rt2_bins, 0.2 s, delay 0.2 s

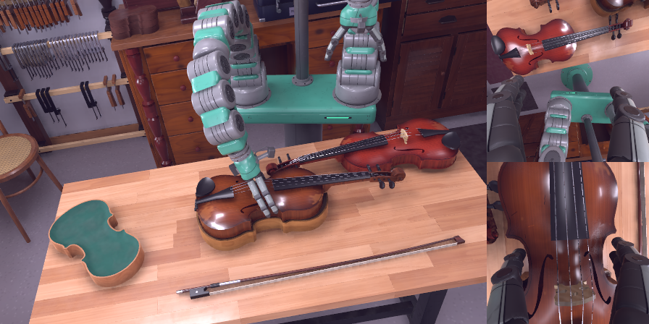R 703 -66 79, 6 38 -92, 95 26 17, 126, tips 0 -75 146, 12 74 147, -12 74 147. L 402 171 332, 0 0 -100, 0 -100 0, 126, tips 0 75 145, 12 -74 147, -12 -74 147. Camera 1527 83 969, -72 -17 -67, -14 98 -11

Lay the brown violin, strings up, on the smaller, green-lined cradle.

0 128 128 127 128 128 128 0 128 128 128 128 128 128 128 128 128 128 128 128 128 128 128 0 128 128 128 128 128 128 128 128 128
